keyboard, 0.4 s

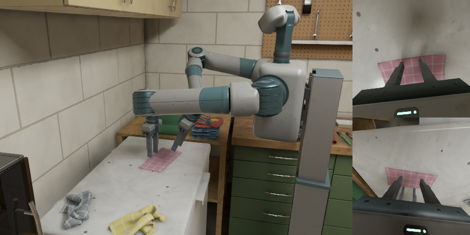R 7 571 1330, -38 91 17, -41 0 -91, 61. L -118 633 1386, 0 100 0, 41 0 91, 51. Base. Camera 665, 0 30 95, 100 -1 0

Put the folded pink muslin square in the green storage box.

L> a2 f8 w2
